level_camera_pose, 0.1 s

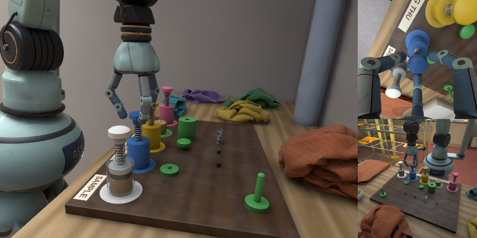R -83 153 497, 1 100 0, 100 -1 -7, 46, tips 0 -31 146, 27 15 146, -27 16 146. Base. Camera 297, 1 31 95, 100 -4 0
R479538374501600500600499493046t500500500i500500500m500500500 B500500500

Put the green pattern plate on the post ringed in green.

R479538374500600500600500493049t500498501m499500500
